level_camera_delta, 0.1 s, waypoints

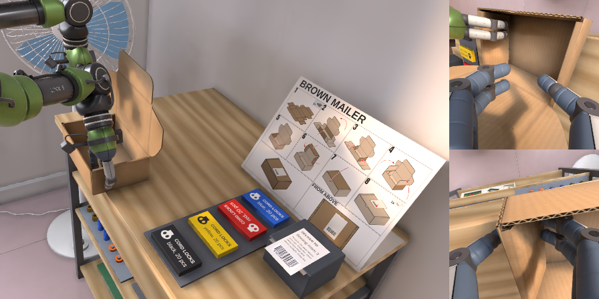R -196 621 736, 2 99 10, -52 -8 85, 36, tips 0 -26 144, 12 27 146, -12 27 146. L -271 516 907, 39 78 -48, -45 62 64, 34, tips 0 26 146, 12 -25 147, -12 -25 147. Base. Camera 1433, 9 56 83, 99 -15 0

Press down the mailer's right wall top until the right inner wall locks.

R501503498496500497494t500502499i500497499m500497499 L513494488471495478499t500500500i500501500m500500500 B499500500
